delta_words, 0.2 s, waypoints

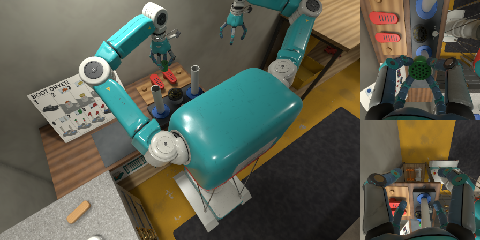R 237 613 882, 1 100 0, -21 0 -98, 87, tips 0 -50 123, 50 0 123, 0 50 123, -50 0 123. L -107 574 659, 0 100 0, 98 -1 -20, 37, tips 0 26 122, 26 0 123, 0 -25 123, -24 0 123. Base. Camera 914, -5 85 53, 100 6 0

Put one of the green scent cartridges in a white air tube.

R open 1t500500500i500500500m500500500r500500500 L right 49 up 2 away 19 tipleft 1 close 14t500492497i487500495m500513495r514500494 B500500500
